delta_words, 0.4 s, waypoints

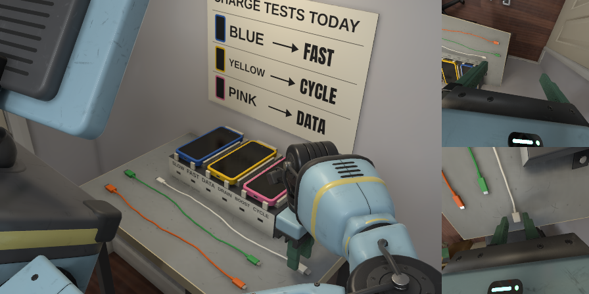R 148 594 579, 0 100 0, 68 0 73, 30. L -347 302 886, 0 100 0, -74 0 67, 110. Base. Camera 1476, 0 52 85, 100 0 0

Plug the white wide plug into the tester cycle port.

R right 2 down 18 tipaway 0 close 3 L right 0
